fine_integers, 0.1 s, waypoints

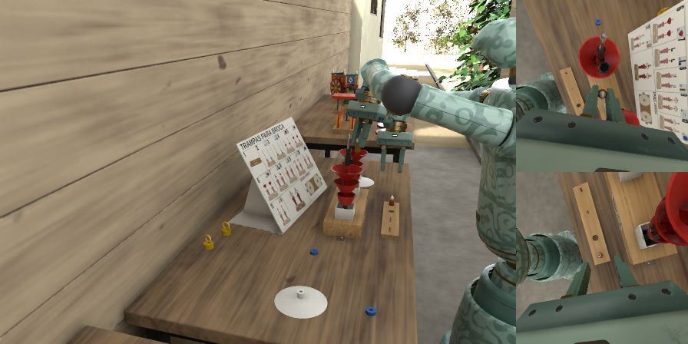R 415 -126 885, 2 42 -91, 100 -7 -1, 44. L 516 20 1004, 17 29 -94, 87 -50 0, 15. Base. Camera 411 1286 1344, 30 -90 -33, -95 -31 -2
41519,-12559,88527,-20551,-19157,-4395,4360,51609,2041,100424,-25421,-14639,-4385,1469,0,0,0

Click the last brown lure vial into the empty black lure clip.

40788,-11645,86153,-20682,-18926,-4547,4360,52371,2778,100837,-24037,-16210,-4454,974,-7,40,0
